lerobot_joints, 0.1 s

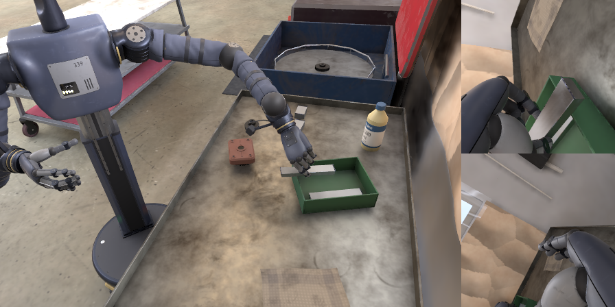R joints 10 24 -13 131 -130 41 -95, 490 -52 296, 16 98 8, 98 -15 -10, 96, tips 15 -12 123, 21 106 124, 4 106 125, -13 107 122, -28 104 102. L joints 52 68 -57 77 58 -38 -20, 636 548 99, 25 47 -84, -90 43 -3, 13, tips 14 -27 124, 16 -65 125, 7 -45 63, -10 -43 56, -22 -42 51. Torso joints 818. Camera 1214 63 787, -71 29 -64, 43 90 -7
{"right_j1.pos": 10.1, "right_j2.pos": 23.9, "right_j3.pos": -13.0, "right_j4.pos": 130.8, "right_j5.pos": -129.7, "right_j6.pos": 41.3, "right_j7.pos": -94.7, "right_grip.pos": 100, "right_thumb_x.pos": 14.9, "right_thumb_y.pos": -12.0, "right_thumb_z.pos": 123.1, "right_index_x.pos": 21.1, "right_index_y.pos": 105.6, "right_index_z.pos": 124.2, "right_middle_x.pos": 3.9, "right_middle_y.pos": 106.3, "right_middle_z.pos": 125.3, "right_ring_x.pos": -12.6, "right_ring_y.pos": 106.7, "right_ring_z.pos": 121.6, "right_little_x.pos": -28.1, "right_little_y.pos": 104.3, "right_little_z.pos": 102.2, "left_j1.pos": 52.2, "left_j2.pos": 67.6, "left_j3.pos": -57.1, "left_j4.pos": 77.0, "left_j5.pos": 58.5, "left_j6.pos": -37.9, "left_j7.pos": -19.9, "left_grip.pos": 14, "left_thumb_x.pos": 13.9, "left_thumb_y.pos": -26.6, "left_thumb_z.pos": 123.9, "left_index_x.pos": 15.9, "left_index_y.pos": -64.6, "left_index_z.pos": 125.0, "left_middle_x.pos": 6.9, "left_middle_y.pos": -44.9, "left_middle_z.pos": 62.7, "left_ring_x.pos": -9.8, "left_ring_y.pos": -43.0, "left_ring_z.pos": 55.8, "left_little_x.pos": -22.0, "left_little_y.pos": -42.0, "left_little_z.pos": 50.8, "t1.pos": 818.1}

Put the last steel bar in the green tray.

{"right_j1.pos": 10.0, "right_j2.pos": 24.0, "right_j3.pos": -12.9, "right_j4.pos": 130.9, "right_j5.pos": -129.6, "right_j6.pos": 41.2, "right_j7.pos": -94.8, "right_grip.pos": 100, "right_thumb_x.pos": 14.9, "right_thumb_y.pos": -12.0, "right_thumb_z.pos": 123.1, "right_index_x.pos": 21.1, "right_index_y.pos": 105.6, "right_index_z.pos": 124.3, "right_middle_x.pos": 3.9, "right_middle_y.pos": 106.3, "right_middle_z.pos": 125.3, "right_ring_x.pos": -12.6, "right_ring_y.pos": 106.7, "right_ring_z.pos": 121.6, "right_little_x.pos": -28.2, "right_little_y.pos": 104.3, "right_little_z.pos": 102.2, "left_j1.pos": 53.3, "left_j2.pos": 66.4, "left_j3.pos": -56.5, "left_j4.pos": 70.2, "left_j5.pos": 61.7, "left_j6.pos": -36.7, "left_j7.pos": -25.0, "left_grip.pos": 0, "left_thumb_x.pos": 18.2, "left_thumb_y.pos": -62.6, "left_thumb_z.pos": 108.0, "left_index_x.pos": 22.0, "left_index_y.pos": -28.6, "left_index_z.pos": 106.9, "left_middle_x.pos": 6.9, "left_middle_y.pos": -44.6, "left_middle_z.pos": 63.3, "left_ring_x.pos": -9.9, "left_ring_y.pos": -43.2, "left_ring_z.pos": 55.7, "left_little_x.pos": -21.6, "left_little_y.pos": -42.0, "left_little_z.pos": 50.7, "t1.pos": 818.3}
